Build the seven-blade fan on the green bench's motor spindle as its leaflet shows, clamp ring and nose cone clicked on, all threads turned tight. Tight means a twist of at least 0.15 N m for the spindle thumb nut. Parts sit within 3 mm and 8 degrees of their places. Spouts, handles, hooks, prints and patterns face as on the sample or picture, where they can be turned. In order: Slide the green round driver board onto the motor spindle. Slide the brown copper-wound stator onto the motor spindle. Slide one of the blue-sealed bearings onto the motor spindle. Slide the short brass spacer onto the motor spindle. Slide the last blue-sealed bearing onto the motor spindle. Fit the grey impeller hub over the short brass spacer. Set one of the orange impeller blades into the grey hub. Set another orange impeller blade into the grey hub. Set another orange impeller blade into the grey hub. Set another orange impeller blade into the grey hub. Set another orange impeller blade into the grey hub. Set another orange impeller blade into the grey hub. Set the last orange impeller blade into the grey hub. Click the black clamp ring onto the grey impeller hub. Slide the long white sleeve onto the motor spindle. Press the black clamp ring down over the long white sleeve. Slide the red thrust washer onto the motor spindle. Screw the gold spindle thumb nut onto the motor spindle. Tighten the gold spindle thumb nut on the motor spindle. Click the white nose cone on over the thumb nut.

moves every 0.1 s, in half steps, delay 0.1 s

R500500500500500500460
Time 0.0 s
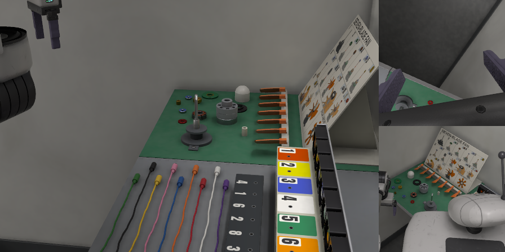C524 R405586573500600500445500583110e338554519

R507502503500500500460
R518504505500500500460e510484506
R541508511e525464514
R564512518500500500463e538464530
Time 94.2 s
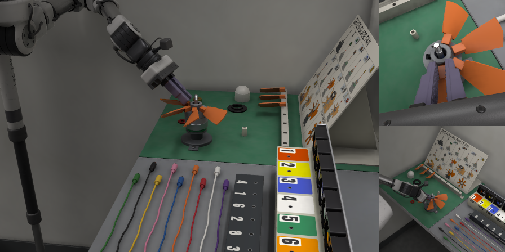C524 R496623562568568473465498406011e417566657

R499516502496498499500
R500522500
R500524500
R501528498
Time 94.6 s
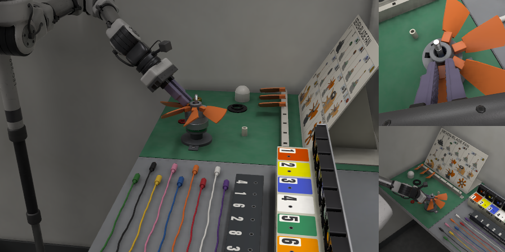C524 R496625562571565472465497406011e416571658

R503530499
hold
hold
R503516499
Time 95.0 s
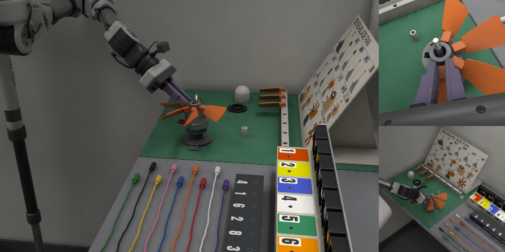C524 R495625562571564472465497406011e415572658

R503506499502498507500
R503502499502494507500
R503498497502488507500
R502498494502480507500
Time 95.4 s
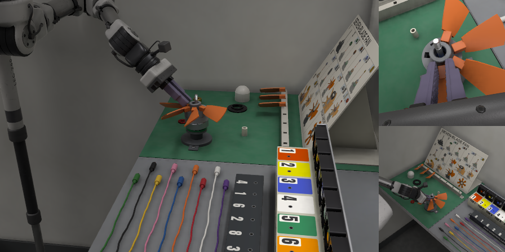C524 R496625562570567475469497405011e418569657

R502498494502472505500
R501498492500464504500
R501498492500462504500
R501498492500460504500
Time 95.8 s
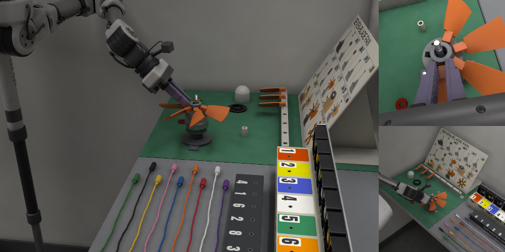C524 R496625561571570492491497400011e429570651

R501498492501460503500
R501498492500460500500
R501500492501460498500
R501500492500460500500
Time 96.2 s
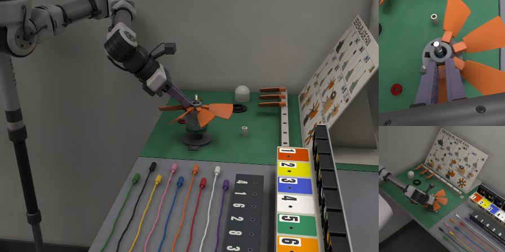C524 R496625559569571512519498402011e443571641

R501500492500460500500
R502500494500462500500e549492444
R502500494500466500500e541470443
R501500496500474500500e528464455
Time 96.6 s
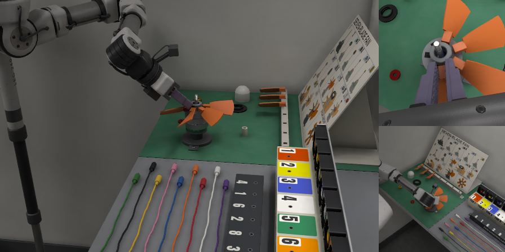C524 R496625558564571530544498410011e453569629

R501500496500484500510
R501500498500494500503e507488488
R500498500500498500500e502486494
R500486500e497468497
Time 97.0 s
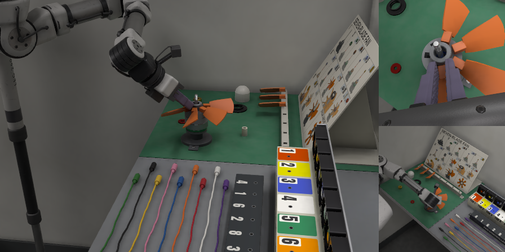C524 R496625558561571535551498414011e455565625

R502472501e491450496
R510448506500504500500e478440507
R524430516501508498509e469450520
R551436530501514498500
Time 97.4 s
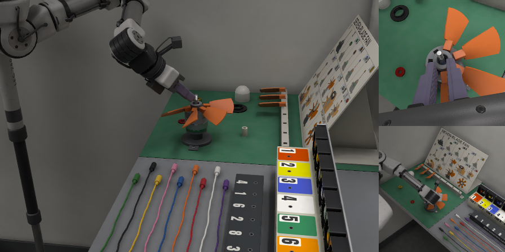C524 R499616559562571534549498413014e452555627

R575460544501520498500
R589494552503526497500
R592518555503528497500
R592532555501528496500
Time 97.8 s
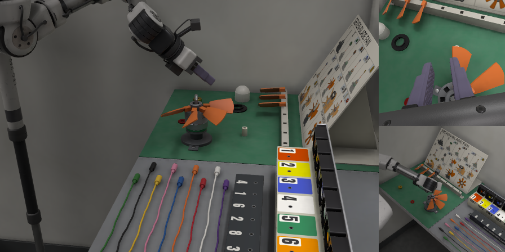C524 R515612568568569524534499406023e443556637

R592536555501526496500
R593538553501526496500e475528531
R593538553501528496500
R592538555501528496500
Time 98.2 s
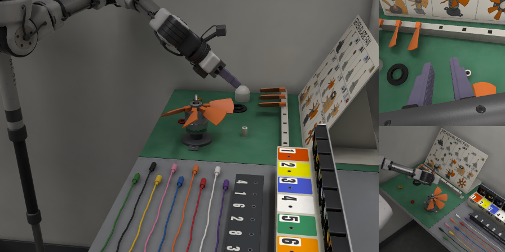C524 R534619579573568512517499401023e439562643

R591538554500528496500
R591538554500526496500
R591538554500526496500
R591538552501526496500
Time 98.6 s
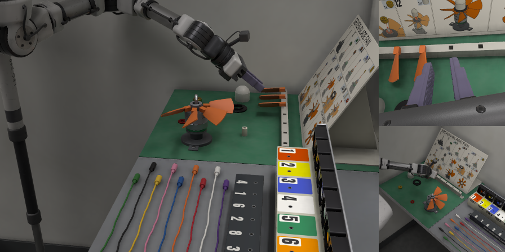C524 R553627590575566498498499400023e438568644

R586542548501526496500
R567548537500520496500e524522481
R546554526499514497500
R524546511501508498500
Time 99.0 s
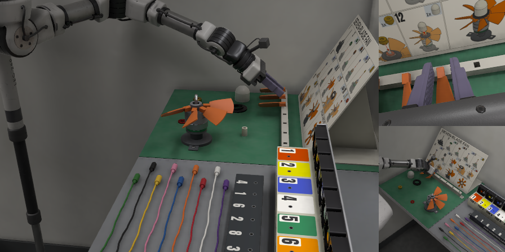C524 R567636598576564487484499401023e443573641

R509536504
R501520498
hold
hold
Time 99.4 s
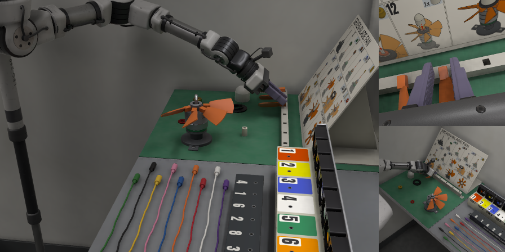C524 R568640599576564486483500402023e444576640

R500500500500500500477
hold
hold
hold
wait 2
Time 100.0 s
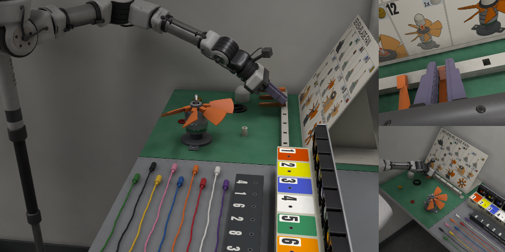C524 R568640599576564486483500402011e444576640

hold
R498490499
R496478499
R489460496
R478450490499502502500
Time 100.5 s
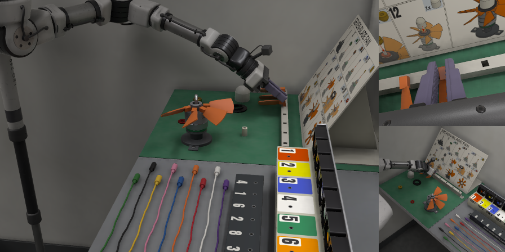C524 R567636598576564487483500402011e443573641

R452450475499504502500
R427456461501508503500
R413460454500508504500
R411460453500508504500
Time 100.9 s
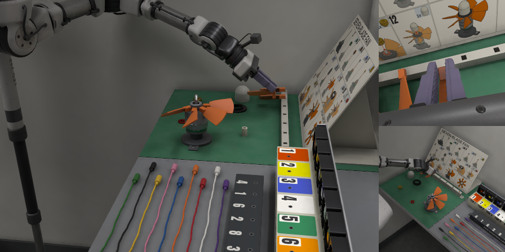C524 R554627592574565484479500402011e436565646

R411460453500508504500
R412460451500510504500
R410458450500510504500
R410460450500508504500
